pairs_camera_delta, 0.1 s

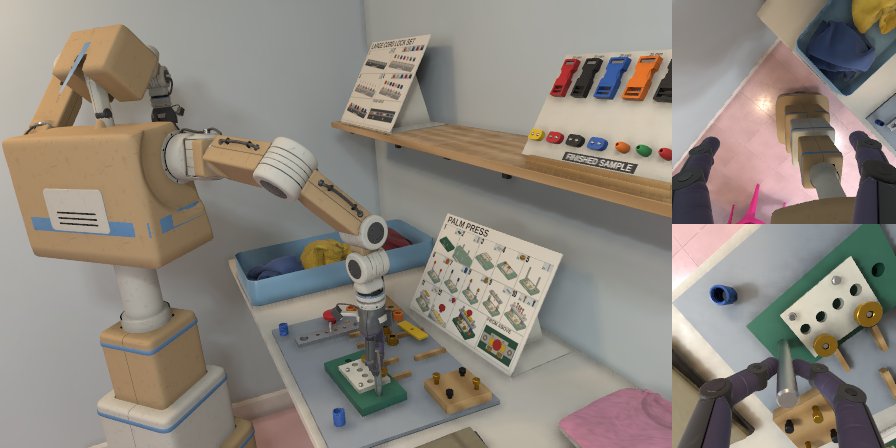R 87 303 1119, 10 95 30, 31 -32 90, 10, tips 0 -12 145, 0 14 146. L -521 -221 1668, 10 95 30, 90 4 -43, 126, tips 0 75 146, 0 -74 147. Base. Camera 1497, -10 -95 -30

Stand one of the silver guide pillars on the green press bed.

R: position x=+0 y=+3 z=+2 grip=-10 thumb thumb_x=+0 thumb_y=+16 thumb_z=-7 index index_x=+0 index_y=-23 index_z=-11 | L: position x=+0 y=+0 z=+0 rotation rx=+0.0 ry=+0.0 rz=-0.1 | base forward=+0 left=+0 turn_left=+0.0
